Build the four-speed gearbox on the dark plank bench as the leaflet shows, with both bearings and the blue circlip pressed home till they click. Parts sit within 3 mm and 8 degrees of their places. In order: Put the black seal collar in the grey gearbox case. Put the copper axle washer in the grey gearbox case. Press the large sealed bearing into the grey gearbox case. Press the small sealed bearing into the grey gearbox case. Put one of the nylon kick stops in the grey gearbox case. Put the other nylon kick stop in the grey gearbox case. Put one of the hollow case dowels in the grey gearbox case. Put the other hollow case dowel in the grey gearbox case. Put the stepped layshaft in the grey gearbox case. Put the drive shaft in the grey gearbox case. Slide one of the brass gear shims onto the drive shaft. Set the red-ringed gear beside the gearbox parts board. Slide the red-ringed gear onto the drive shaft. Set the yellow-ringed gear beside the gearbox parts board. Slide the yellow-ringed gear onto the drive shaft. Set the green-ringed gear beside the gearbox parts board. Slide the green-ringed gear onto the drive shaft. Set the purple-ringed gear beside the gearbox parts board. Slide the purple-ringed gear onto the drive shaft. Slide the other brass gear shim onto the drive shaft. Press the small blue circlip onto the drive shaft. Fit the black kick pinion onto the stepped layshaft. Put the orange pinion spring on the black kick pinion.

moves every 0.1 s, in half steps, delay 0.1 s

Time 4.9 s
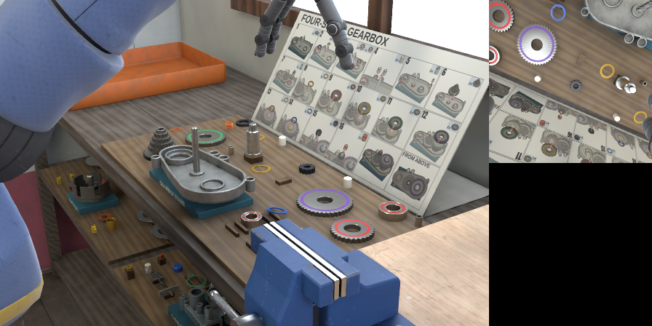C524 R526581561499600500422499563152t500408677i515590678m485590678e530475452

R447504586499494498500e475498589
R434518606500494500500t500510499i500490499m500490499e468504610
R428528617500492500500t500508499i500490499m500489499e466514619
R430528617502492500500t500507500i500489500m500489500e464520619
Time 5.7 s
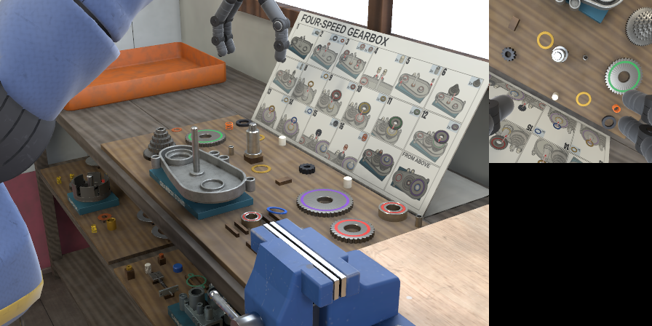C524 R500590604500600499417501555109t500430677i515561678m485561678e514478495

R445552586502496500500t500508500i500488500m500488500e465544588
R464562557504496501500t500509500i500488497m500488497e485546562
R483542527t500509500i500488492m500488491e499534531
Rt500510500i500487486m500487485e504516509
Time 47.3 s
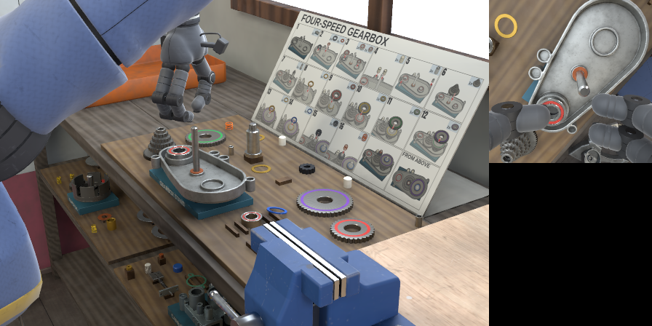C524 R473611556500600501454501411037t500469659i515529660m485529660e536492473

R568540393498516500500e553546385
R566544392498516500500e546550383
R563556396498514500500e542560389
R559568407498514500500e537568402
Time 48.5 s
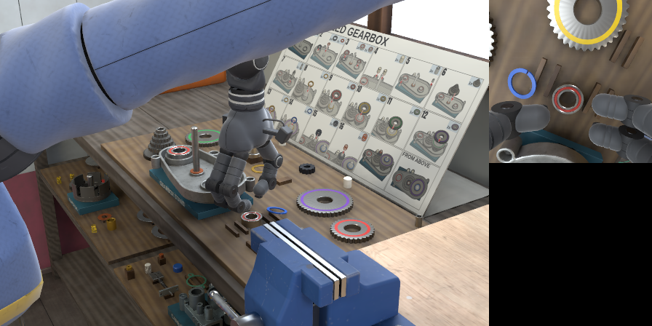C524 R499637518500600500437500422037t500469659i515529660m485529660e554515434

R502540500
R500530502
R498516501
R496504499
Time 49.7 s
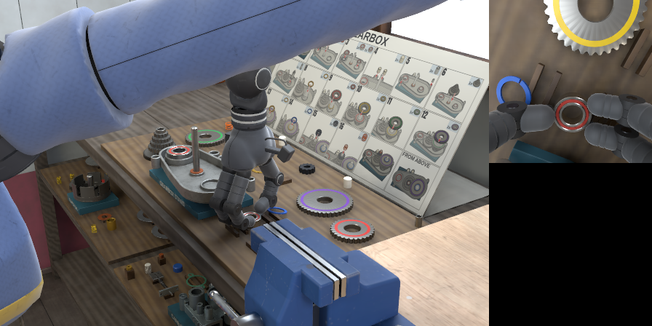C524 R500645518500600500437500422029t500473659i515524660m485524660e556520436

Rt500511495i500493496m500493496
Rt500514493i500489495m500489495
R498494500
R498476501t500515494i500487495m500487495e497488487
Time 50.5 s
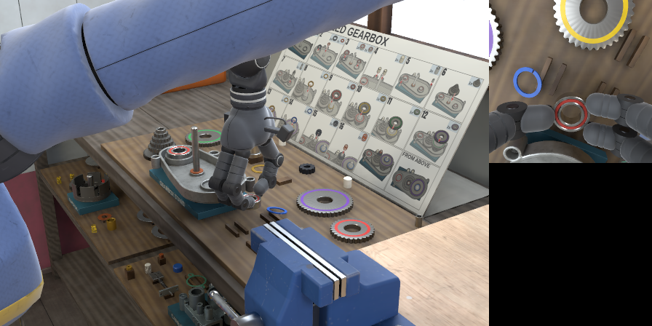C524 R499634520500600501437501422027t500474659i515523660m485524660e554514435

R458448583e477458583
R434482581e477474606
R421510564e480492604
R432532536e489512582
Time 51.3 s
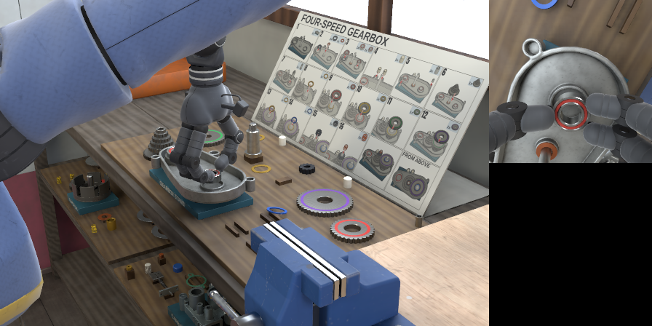C524 R482633539501600500437500423027t500474659i515523660m485523660e547507465

hold
R498502501
R501508502
R501514502
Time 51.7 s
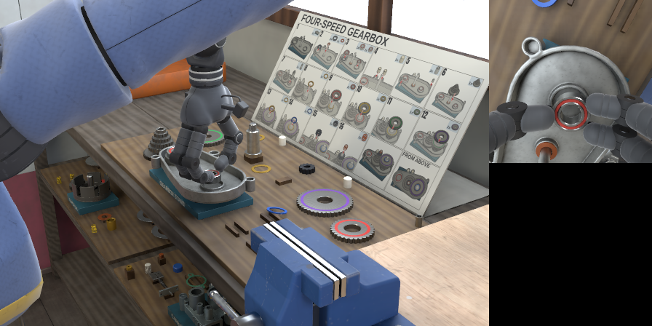C524 R482633539500600500437500422027t500474659i515523660m485524660e547507465

R498514500
R496510499
hold
hold
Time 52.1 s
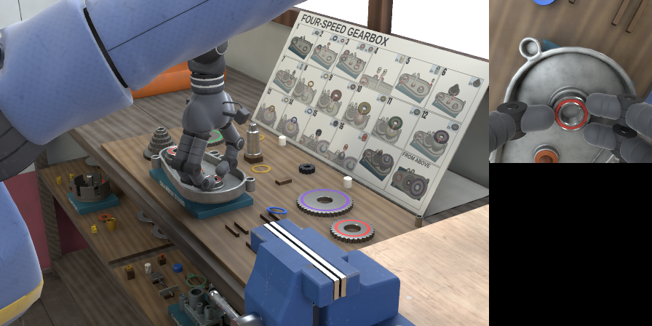C524 R482636539500600500437500422027t500474659i515523660m485523660e548509466

hold
R498504500
R498512500
R498518500
R498522500
hold
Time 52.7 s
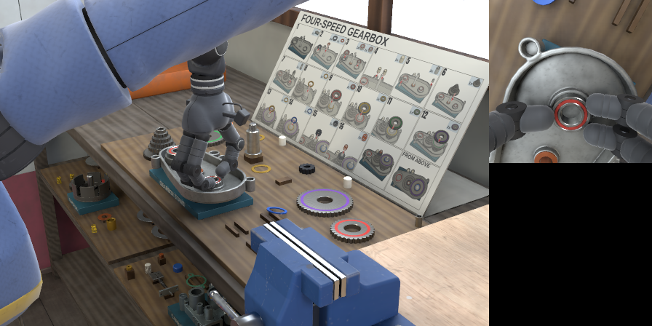C524 R482637539500600501437501422028t500473657i515523659m485524659e548510466

hold
R498512500
R496504499
R496498499
R496492499
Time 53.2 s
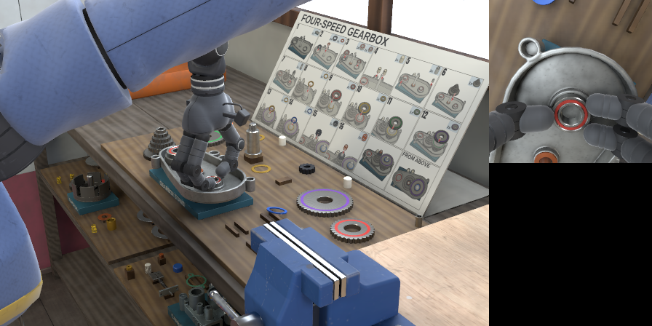C524 R482637539500600500437500422028t500474657i515523659m485524659e548510466

R496490499
R496490499e499494494
R496490499
hold
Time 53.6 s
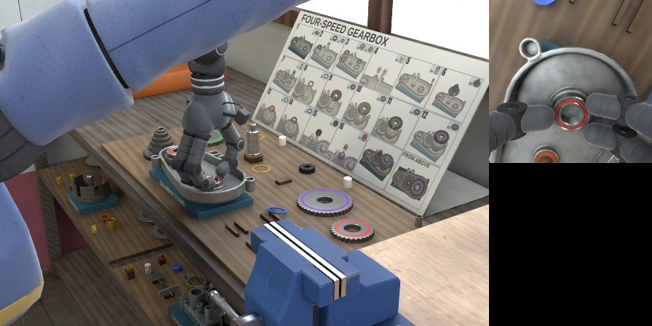C524 R482636539500600500437500422027t500474659i515523661m485523661e548509466

hold
Rt500508496i500493497m500493497
Rt500500499i500500499m500500499
Rt500498500i500502500m500502500
Rt500497500i500504500m500504500
Rt500497500i500504500
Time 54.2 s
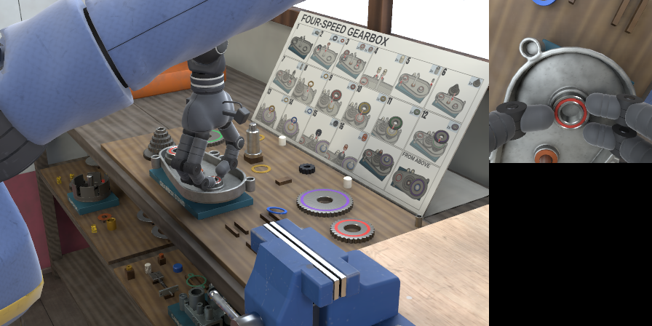C524 R482636539500600500437500422028t500473659i515523660m485523660e547509465

Rt500498500m500503500
hold
Rt500501500
R504482501
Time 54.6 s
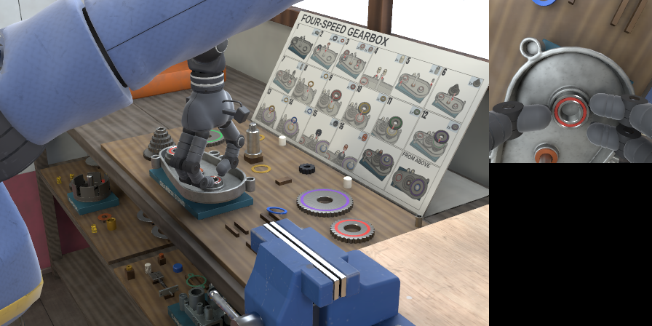C524 R482635539500600500437500422034t500471659i515527661m485527661e547509465

R514456503500504500500
R542446512500516500500
R584458520500532500500e508494447
R617480527500546500500e514510448
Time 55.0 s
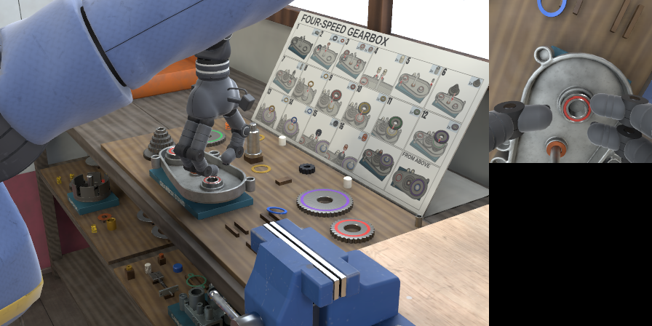C524 R486629540500600500433500426033t500472659i515527660m485527661e548506460

R631496530500552500500e518524457
R632508531499556498500e519530470
R632512531499558498500e514530483
R630512532501558496500e512528491
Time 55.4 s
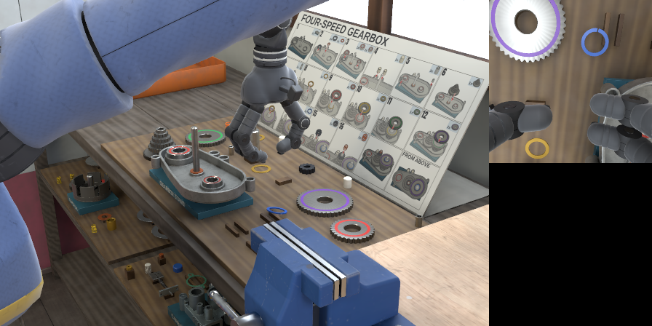C524 R513627546499600500411499454033t500472659i515527660m485527661e551509451

R631512530501556496500e511528496
R615524525501548496500e511532505
R588542520501536496500e511538513
R553542512501522496500
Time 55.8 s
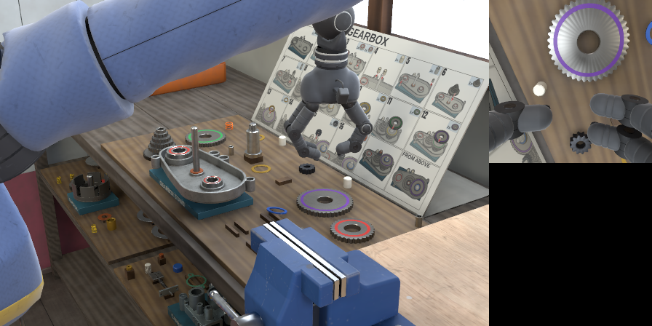C524 R540631553498600500400498492033t500472659i515527660m485527661e553515450

R521522505501510496500
hold
hold
hold
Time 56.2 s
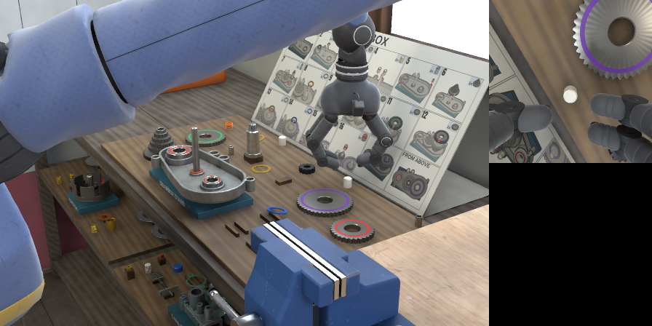C524 R547637554499600500400499503033t500472659i515527660m485527661e554519452

hold
hold
R498498501
hold
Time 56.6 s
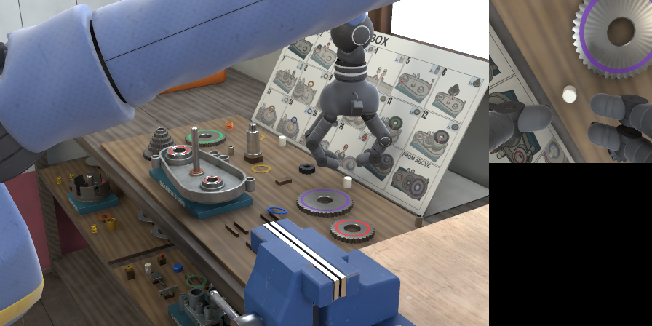C524 R547637555500600500400500503033t500472659i515527660m485527661e554519452

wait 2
R498510500t500505500i500494500m500494500
R500522500
R500528500
R498524500t500499499i500499499m500499499
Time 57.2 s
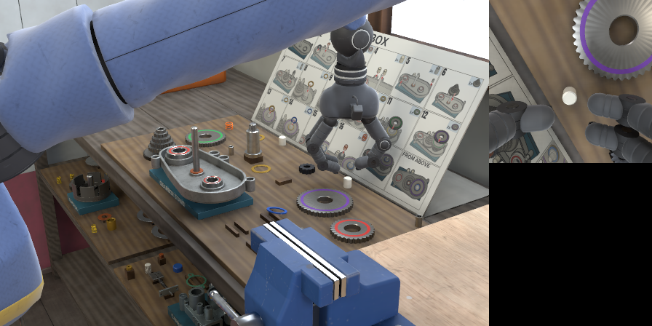C524 R547640555500600500400500503026t500475659i515523661m485524661e555520453

R497524497t500503498i500496498m500496498
R497522497t500499499i500499499m500498499
R498512500t500503499i500495499m500495499
Rt500500501i500501501m500501501
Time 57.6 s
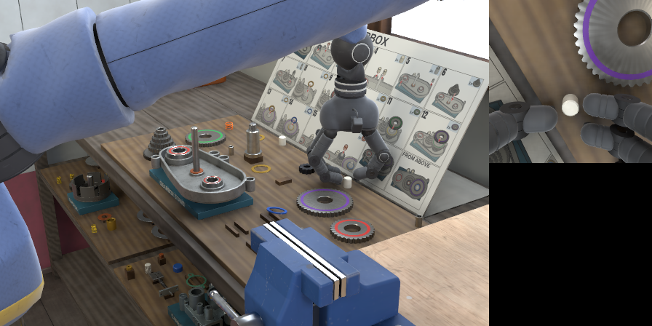C524 R547645554500600500400500503021t500477657i515520659m485520659e555523453

hold
hold
Rt500500501
hold
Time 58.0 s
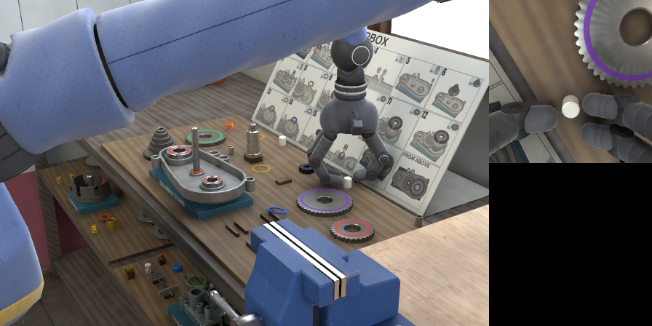C524 R548646555500600500400500503021t500477659i515521660m485521660e556524453

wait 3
Rt500506500i500495500m500495500
hold
Ri500495500m500495500
Rt500503500i500495500m500495500
Rt500503500i500495500m500495500
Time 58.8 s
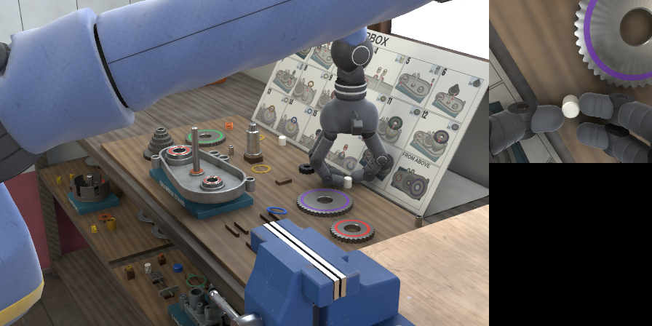C524 R548646555500600500400500503011t500483659i515516660m485516660e556524453

Rt500498500i500500499m500495500
Ri500501500m500495500
Rm500495500
Rt500501500i500499500m500500499
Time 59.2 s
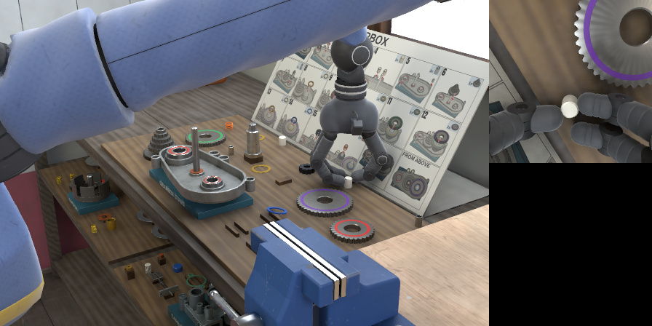C524 R547646555500600500400500503009t500481659i515516660m485510660e556524453

Rt500504499i500497499m500500499
Rt500506498i500496499m500499499
Ri500496498
R494482499
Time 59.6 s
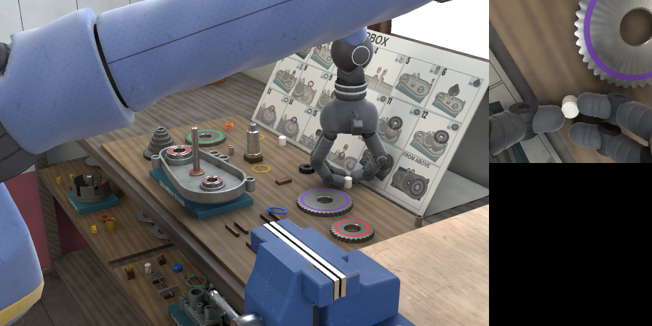C524 R547646555500600500400500503006t500484659i515515660m485509659e556524453

R489458502i500495498e494478499
R466440506500502500500e489466504
R427434514500504500500
R395446519498506500500
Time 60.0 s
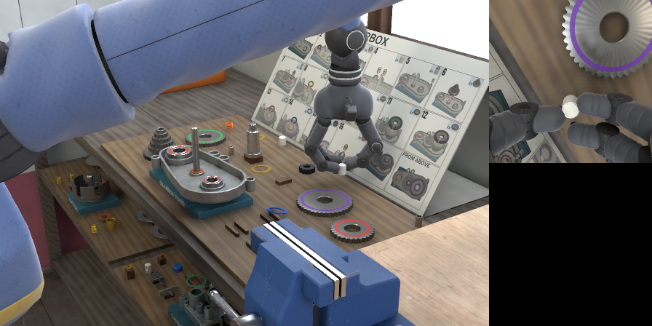C524 R543637556500600500400500504005t500484659i515515660m485508659e554519453

R376462522498508500500e486480544
R369478525500510502500e483484554
R367484524500508502500e480486559
R367486524500508502500e479490565
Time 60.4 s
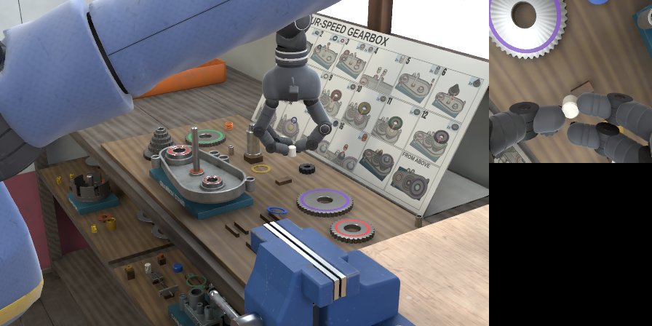C524 R517630560501600500400501510005t500484659i515515660m485508659e551513461

R367484524500508502500e475492570
R382492522500508502500e476496566
R406510515e483506556
R440516509500502502500
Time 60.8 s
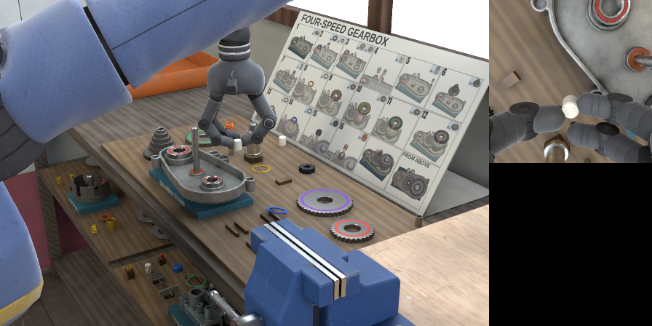C524 R492629565501600500401501515005t500484659i515515660m485508659e545510476

R474508504
hold
hold
hold
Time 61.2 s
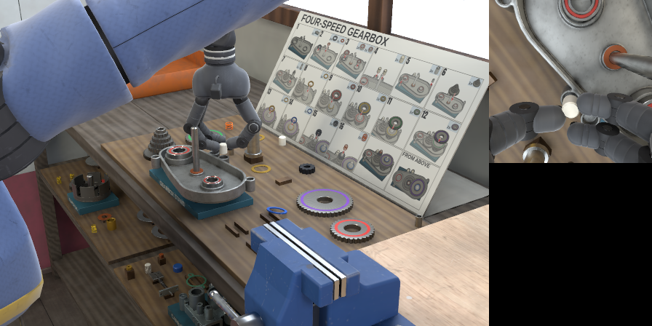C524 R487631566500600500401500515005t500484659i515515660m485508659e543511481

R498502501
R498506501
R498510501
R498510500
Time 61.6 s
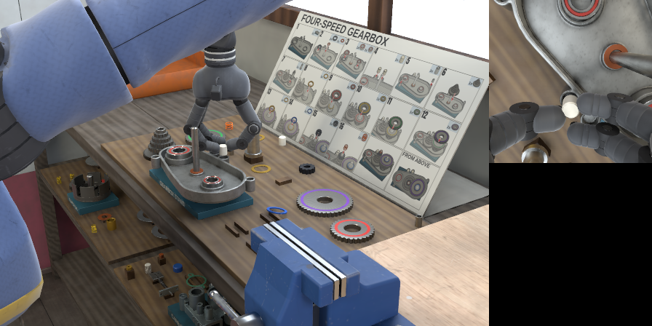C524 R487632566500600500401500515005t500484659i515515660m485508659e543512481

R496510499
R496508499
R498504500
R498500500
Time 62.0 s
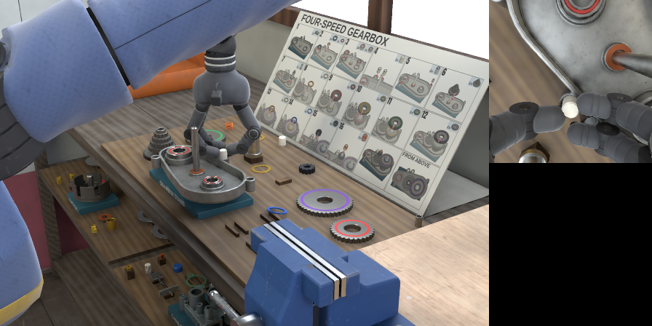C524 R487634566500600500401500515005t500484659i515515660m485508659e544513482

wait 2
Rt500502499i500498499
Rt500499500i500499500
Rt500498500i500502500m500502500
Rt500497500i500503500m500503500
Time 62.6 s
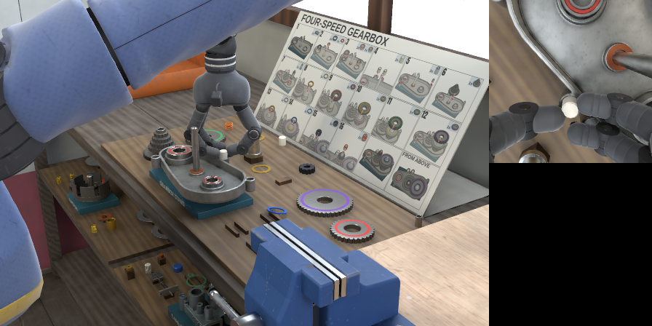C524 R487634566500600500401500515006t500483659i515515660m485508659e544514482

Rt500496500i500505500m500505500
Rt500494500i500506500m500510500
Rt500496500i500503500m500509501
Rt500499500
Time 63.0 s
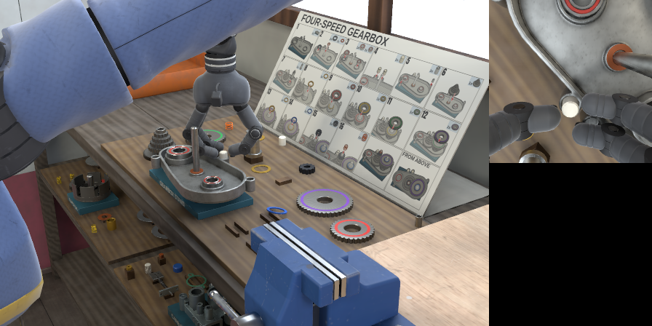C524 R487634566500600500401500515017t500478659i515520660m485515659e544514482

hold
hold
R500484502m500501500
R503458507500502500500e492472490
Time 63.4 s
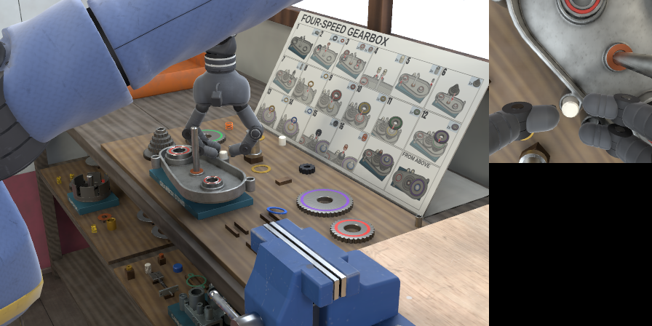C524 R487634566500600500401500515019t500478659i515520660m485519660e544514482

R518442529500504500500e474438496
R540442559500508500500e469444511
R558458585500512500500e474476531
R569482598500516500500e481506547
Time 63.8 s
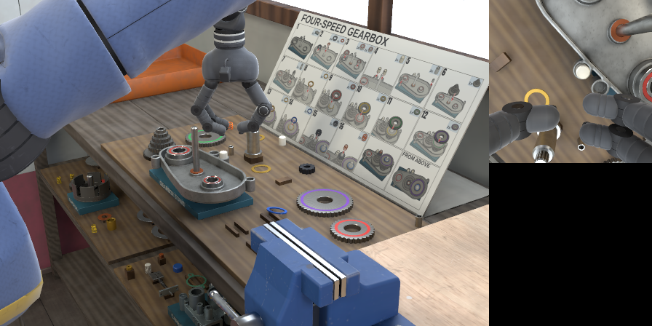C524 R493623574500600500402500520020t500478659i515520660m485520660e539504482

R572498603500518498500e480516559
R572506603500518498500e477522564
R569514600503516497500e476530568
R566528595503516497500e477542573
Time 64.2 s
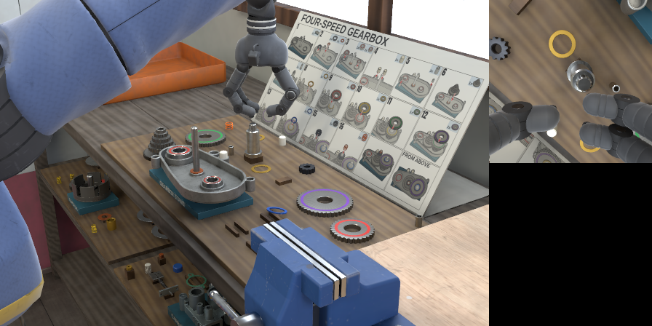C524 R509624596499600499405499532020t500478659i515520660m485520660e534505494

R556546579503514497500e483548566
R535564553503510497500e491552549
R516556526503506497500
R504530507
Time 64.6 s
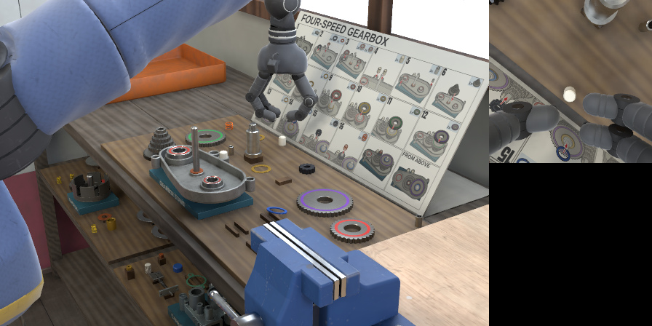C524 R519634611499600499408500540020t500478659i515520660m485520660e530514507

hold
hold
hold
R498498501500500500500
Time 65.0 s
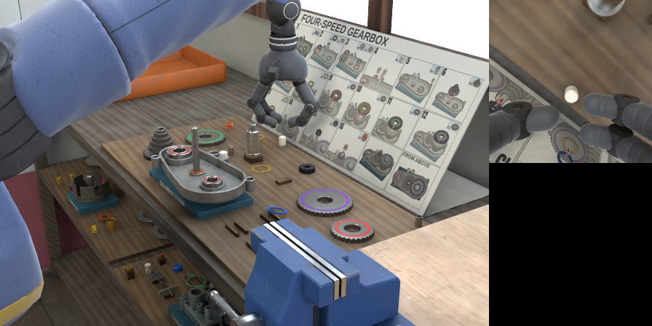C524 R520636611500600500409500541020t500478659i515520660m485520660e530516508

R498502500t500499500i500501500m500501500
R496518499
R496536499
R498542501
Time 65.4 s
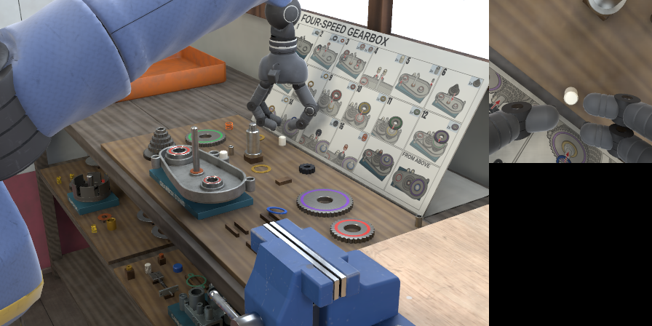C524 R519639611500600500409500541021t500478659i515521660m485520660e530517508

R498536501
R496518499
R497504497
hold
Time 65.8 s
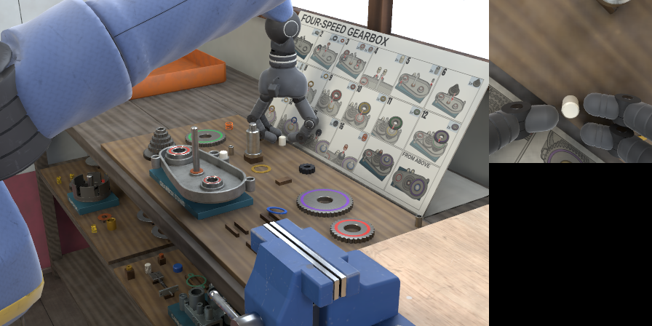C524 R519646612500600500409500541021t500477659i515521660m485521660e531522510

hold
Rt500505500i500496500m500496500
Rt500506500i500495500m500495500
Ri500495500
Rt500504500i500495500m500495500
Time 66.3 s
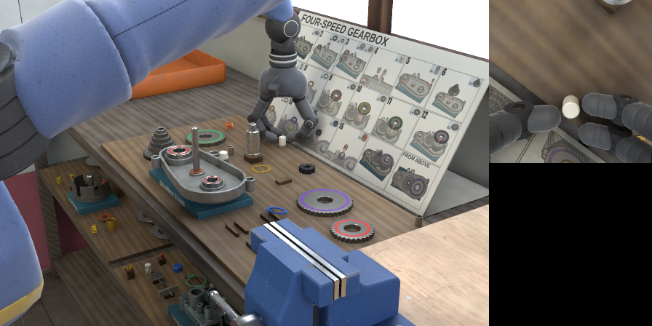C524 R520646612500600500409500541015t500481659i515519660m485518660e531522510

Rt500503500i500495500m500495500
Rt500498500i500499500m500495500
Ri500500499m500495500
Rm500495500
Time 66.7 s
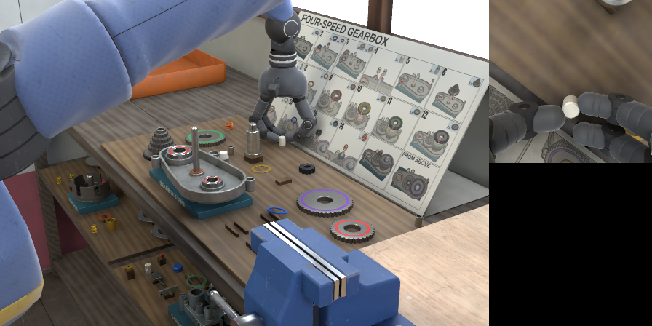C524 R520646612500600500409500541008t500483659i515516661m485513660e531522510

Rm500495500
Rt500503498i500497499m500500499
Rt500505498i500496499m500500499
Rt500505498i500495499m500500499
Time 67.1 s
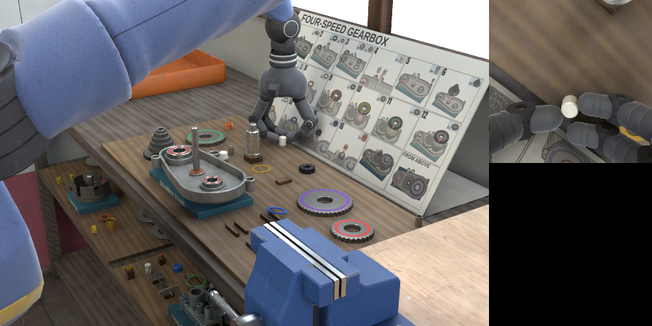C524 R520646612500600500409500541008t500481659i515516660m485508660e531522510

R498494500
R498474500
R495450497t500504499i500495498e493472496
R483424486500496500500
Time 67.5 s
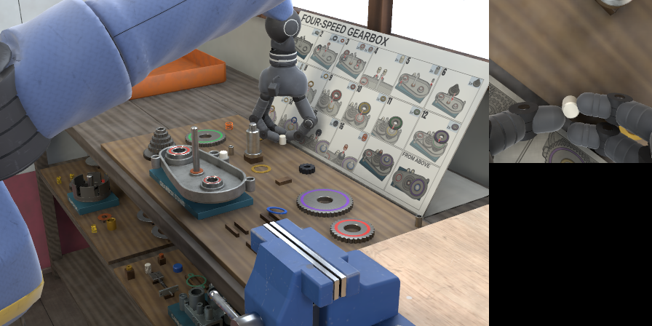C524 R520644612500600500409500541005t500484658i515515660m485508659e531521509

R469408472500492500500m500499500
R450414449500486500500
R433428433498480501500e507450452
R422448422498476501500e507456450
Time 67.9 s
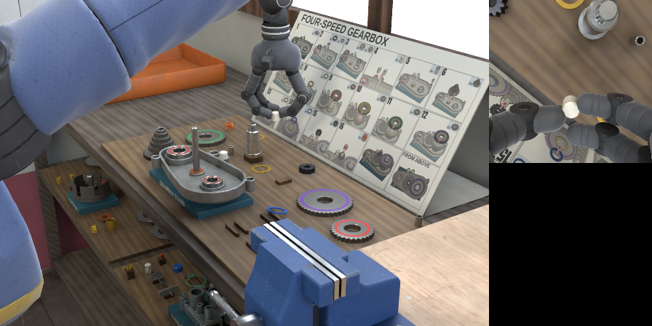C524 R514627606500600501406500535005t500484659i515515661m485507659e532510502

R417464417498476501500e509464451
R412480412498476501500
R413490414498476501500
R417514417498478501500e515500473
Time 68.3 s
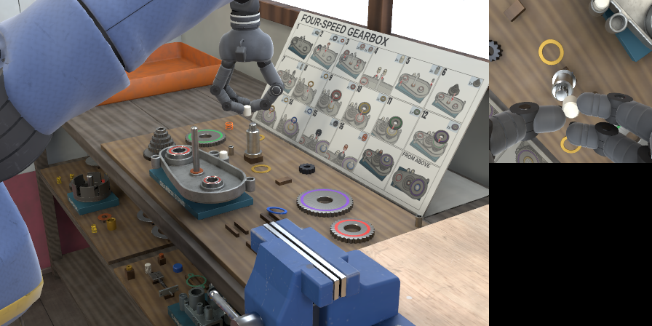C524 R497619588501600501402500519004t500484659i515515661m485507659e534501491

R425534427498480501500e514510485
R448552449498484501500e514526501
R471556473e514536509
R488538491498496501500e510528509
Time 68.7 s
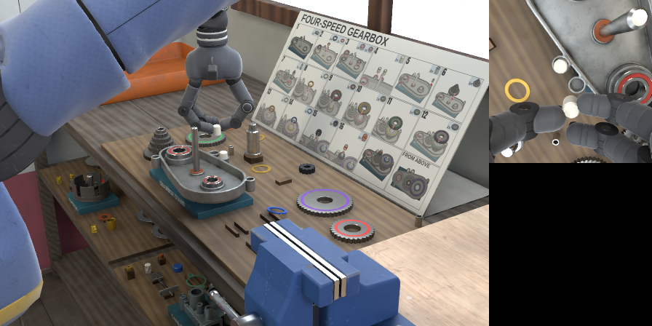C524 R483625573501600501400501504004t500484659i515515661m485507659e536502487

Re506514501
hold
hold
R496502499
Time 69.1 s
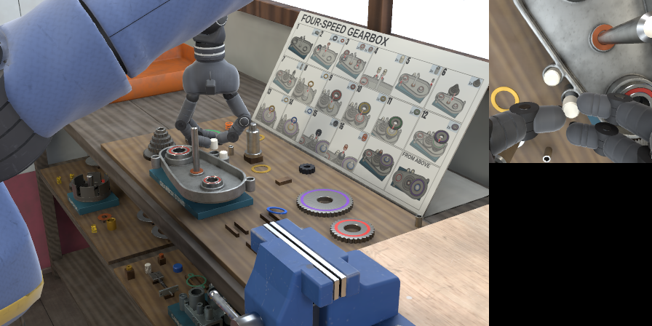C524 R482630572500600500400500503004t500484659i515515661m485507659e537505489

R498508500
R498510500
R496508499
R496508499
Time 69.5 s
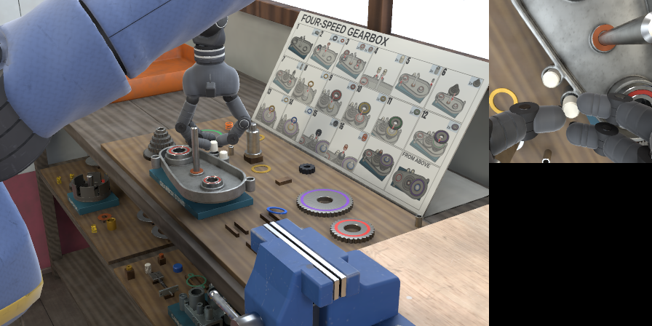C524 R482632572500600500400500503004t500484659i515515661m485507659e537506489

R496510499
hold
hold
R498498500
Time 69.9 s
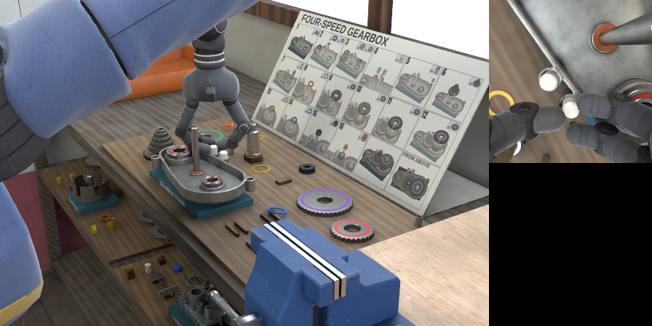C524 R482634572500600500400500503004t500484659i515515661m485507659e537508490

hold
Rt500502499i500496498
Rt500501500i500498499
Rt500499500i500501500m500501500
Rt500498500i500502500m500503500
Rt500496500i500504500m500504500
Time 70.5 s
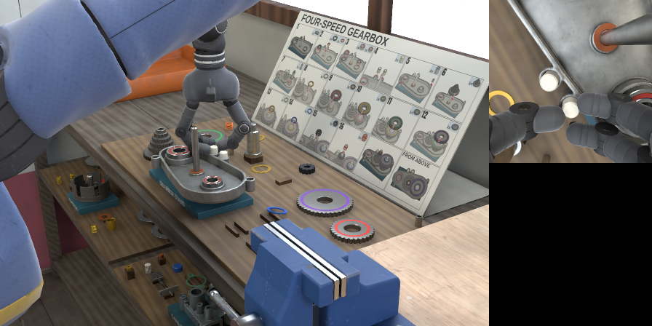C524 R482634572500600500400500503005t500484659i515515661m485507659e537508490

Rt500495500i500505500m500505500
Rt500495500i500506500m500510501
Rt500498500i500504500m500509501
hold
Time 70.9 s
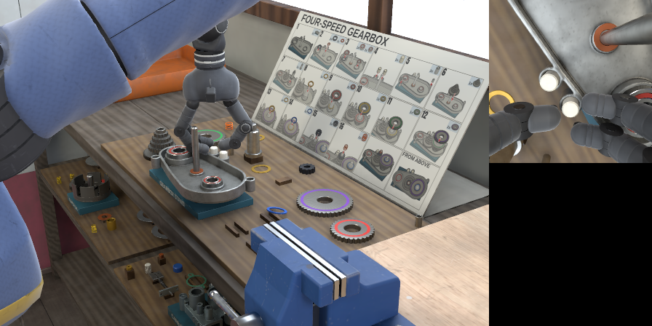C524 R482634572500600500400500503015t500479659i515520660m485513659e537508490

hold
R498492501i500501499
R499468506500498500500m500501500
R500446516500492500500i500498500e490470491
